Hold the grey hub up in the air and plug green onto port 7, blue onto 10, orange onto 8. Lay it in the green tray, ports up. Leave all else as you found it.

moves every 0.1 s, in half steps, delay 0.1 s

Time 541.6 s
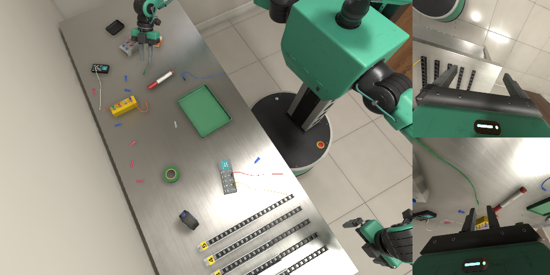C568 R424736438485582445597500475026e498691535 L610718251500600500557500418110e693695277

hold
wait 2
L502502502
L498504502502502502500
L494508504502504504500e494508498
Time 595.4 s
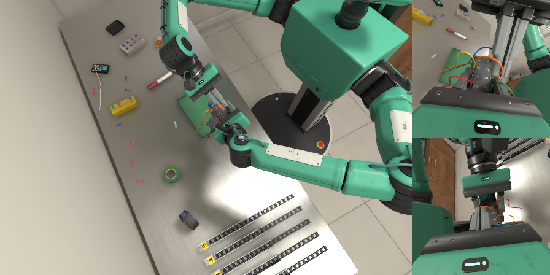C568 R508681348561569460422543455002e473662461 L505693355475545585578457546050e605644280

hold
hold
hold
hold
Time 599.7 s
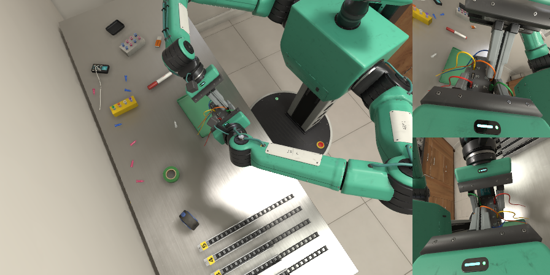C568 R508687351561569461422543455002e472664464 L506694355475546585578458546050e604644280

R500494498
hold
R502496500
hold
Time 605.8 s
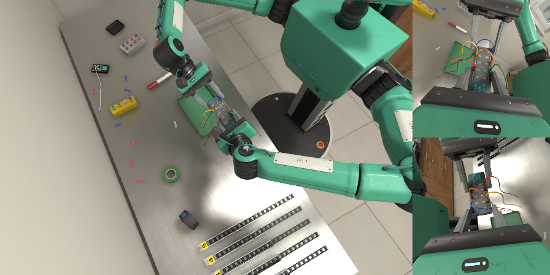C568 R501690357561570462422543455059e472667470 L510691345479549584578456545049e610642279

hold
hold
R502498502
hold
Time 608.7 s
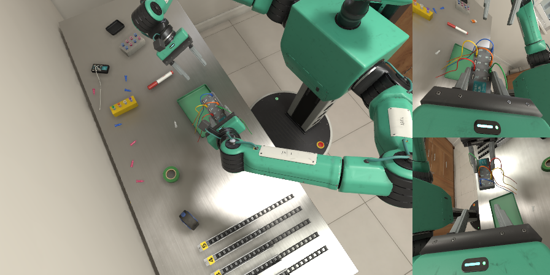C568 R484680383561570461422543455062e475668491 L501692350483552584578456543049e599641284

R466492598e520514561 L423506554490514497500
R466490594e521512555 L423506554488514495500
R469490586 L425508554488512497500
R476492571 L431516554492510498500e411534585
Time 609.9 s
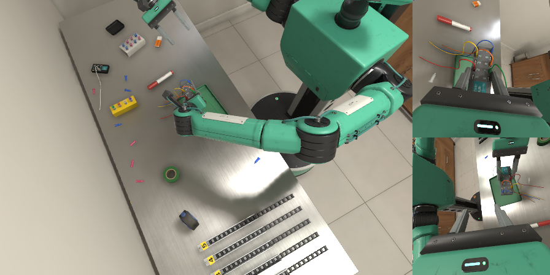C568 R472678416561570462422543455062e483673512 L481720379500564577583457535049e564654308

L522554507e492528494
L514528503e494518498
Le496510500
L504498498
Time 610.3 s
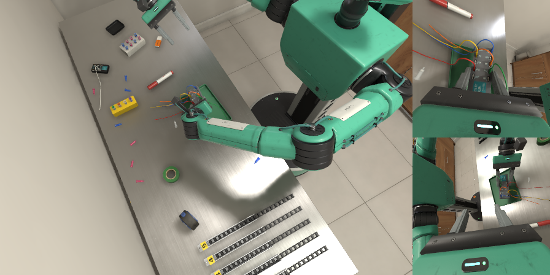C568 R472678416561570462422544455062e483673512 L484730381500564577583457535049e563658307

hold
hold
hold
hold
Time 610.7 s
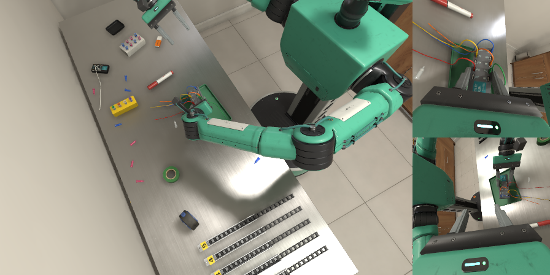C568 R472678416561570462422544455062e483673512 L484730381501564577583457535049e563658307

R504496498 L502496496
hold
L504498498
L504498500
hold
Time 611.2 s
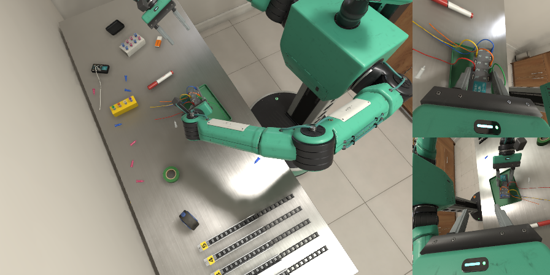C568 R472678416561570462422544455062e483673512 L484730380501564577583457535049e563658306

hold
L508504502497500512500
L512512503495500524500
R504498498 L512514503492500528500e515488487
L512514503490500529500
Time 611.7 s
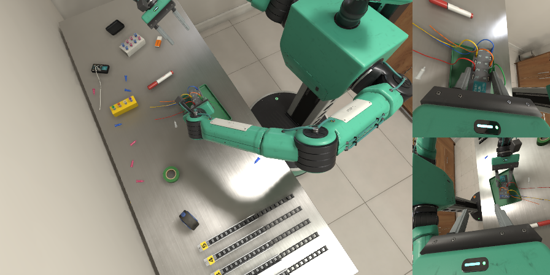C568 R472678416561570462422544455062e483673512 L485731381495565576586464536049e565657305

L510514503488500529500
L510514501486500529500
L512516501487500525500
L512520503489500523500
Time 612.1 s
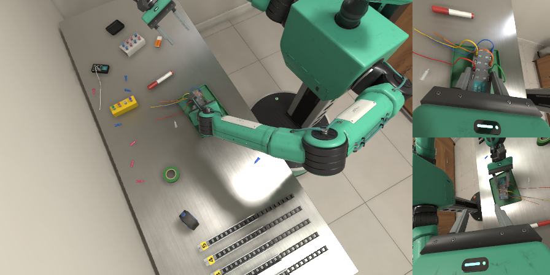C568 R472678416561570462422544455062e483673512 L487735381481569570591487538049e568653302

L508526502493500514500
L504528500498500506500
L504524500
L504518498
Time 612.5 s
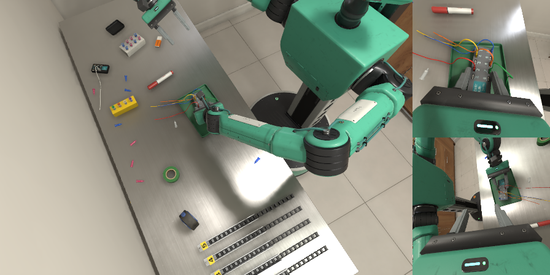C568 R472678416561570462422543455062e483673512 L488741382473571565592499539049e569654302

L504512500
L502508500
L502506500
hold
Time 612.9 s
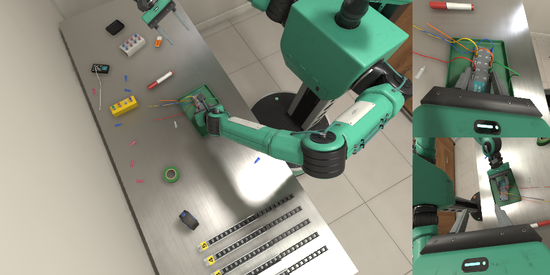C568 R472677416561570462422543455062e483673512 L488744382473570566592499539049e568656301

hold
L502506500500500500510
L502506500500500500508
hold
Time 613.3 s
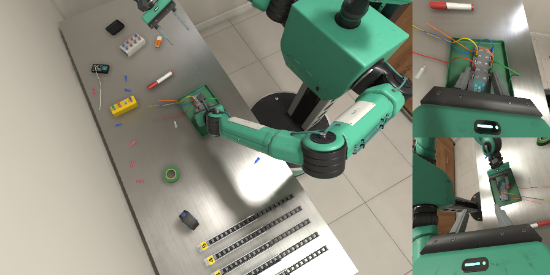C568 R472678416561570462422543455062e483673512 L488744381473570566592499539059e568656301

L504504500
L508492492
L513474475
L518448463e531464486
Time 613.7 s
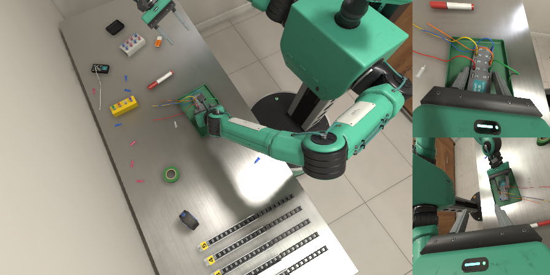C568 R471678416561570462422544455062e483673512 L488743380473570566592499539057e569656301

L520426459e541452484
L518416465
L512412473
L507422482498500500522
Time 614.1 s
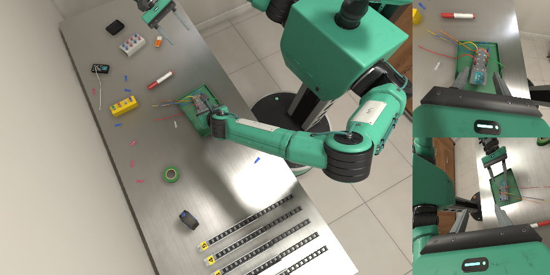C568 R472678416561570462422543455062e483673512 L492728372473570566592499539057e577647297

L507438486
L507460490
L504482494
hold
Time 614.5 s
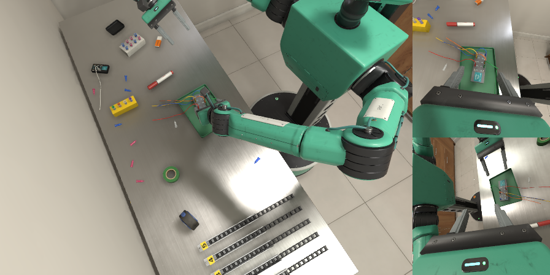C568 R472678416561570462422543455062e483673512 L493716370473571565592500539079e583639296

hold
hold
hold
hold
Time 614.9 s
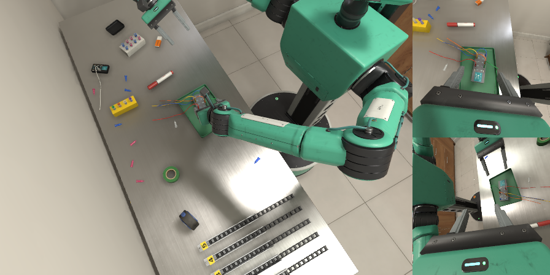C568 R472678416561570462422544455062e483673512 L493716370473571565592500539079e584639296

hold
hold
hold
hold
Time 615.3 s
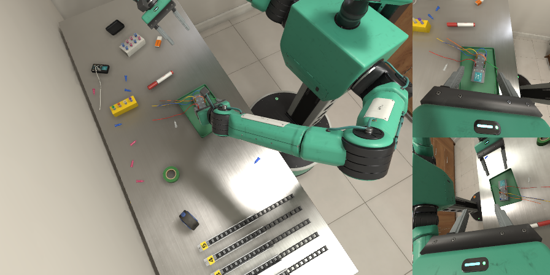C568 R472678416561570462422544455062e483673512 L493716370473571565592500539079e583639296

done
